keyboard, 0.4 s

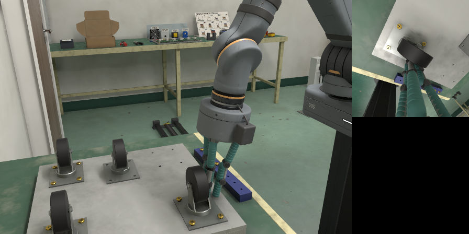R 64 389 568, -15 99 0, -99 -15 -6, 17. Base. Camera 1215, -1 36 93, 100 2 0

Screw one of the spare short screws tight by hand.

> a4 w6 q40 z12
